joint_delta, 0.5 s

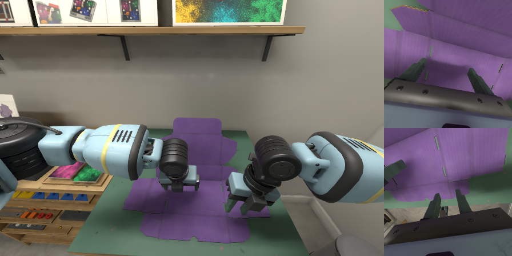R joints 115 43 -88 124 92 -79 81, 404 -117 80, -3 21 -98, -1 -98 -21, 36. L joints 123 22 -104 107 77 -75 88, 491 54 39, 22 -1 -97, 1 -100 1, 100. Torso joints 384. Base. Head 2 34. Camera 211 3 486, 83 3 -56, 4 -100 0

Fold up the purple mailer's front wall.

R499292423570402427807500 L486484514408577492408500 T502 B500500500 E500500
